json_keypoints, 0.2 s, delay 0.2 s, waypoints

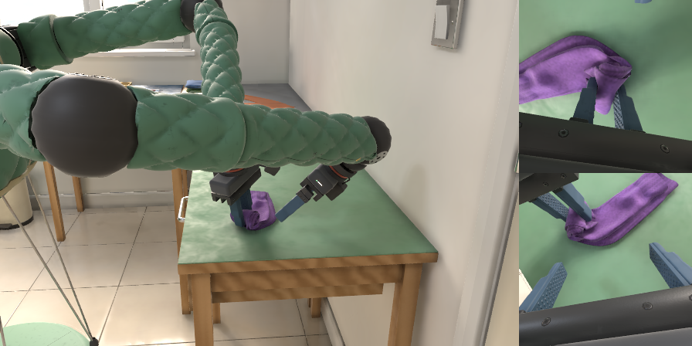R 804 -228 835, -58 33 -74, 49 87 0, 106. L 701 -211 802, 15 19 -97, -59 -77 -25, 21. Base. Camera 671 -1067 1220, 7 93 -35, 100 -8 0
{"right": {"points": [874.3, -267.8, 924.0, 773.2, -283.0, 835.0, 835.4, -173.3, 834.9]}, "left": {"points": [683.0, -234.5, 917.8, 689.4, -227.2, 796.4, 713.6, -195.6, 806.6]}, "base": [0.0, 0.0, 0.000]}

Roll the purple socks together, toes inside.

{"right": {"points": [874.4, -268.2, 923.8, 773.3, -283.4, 834.7, 835.5, -173.7, 834.6]}, "left": {"points": [673.6, -241.6, 912.4, 692.9, -219.4, 794.9, 713.2, -196.4, 807.3]}, "base": [0.0, 0.0, 0.001]}
